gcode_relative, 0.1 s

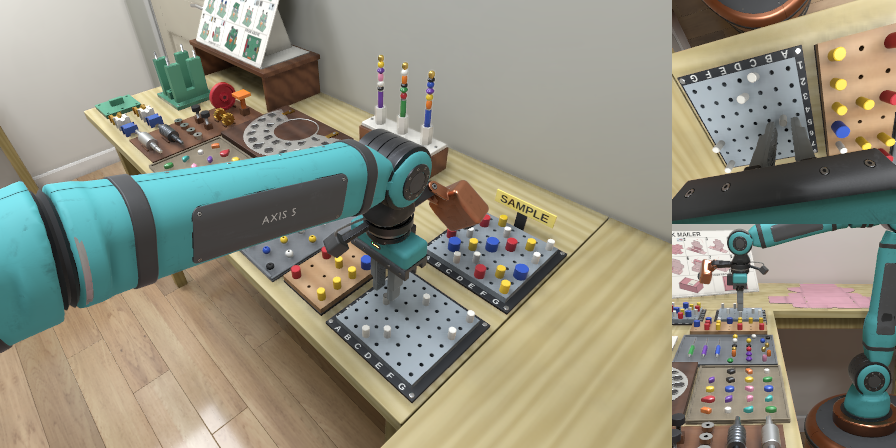R 548 46 38, 0 0 -100, -8 100 0, 21. Camera 232 -296 565, 42 64 -65, 80 -59 -6

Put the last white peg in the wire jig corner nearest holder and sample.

G91 G1 X8.6 Y11.5 Z3.4
